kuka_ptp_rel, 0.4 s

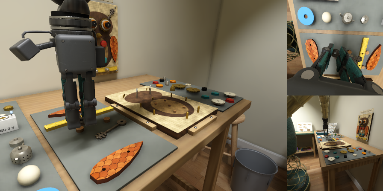R joints 130 16 61 113 -58 -64 3, 584 95 859, 1 1 -100, 97 -22 1, 21. Torso joints 426. Camera 288 202 1008, 69 -64 -34, -67 -74 3

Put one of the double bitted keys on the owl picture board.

PTP_REL {A1 1.71, A2 8.10, A3 -3.58, A4 0.75, A5 -0.39, A6 -2.50, A7 -1.98}
GRIP(0.1)
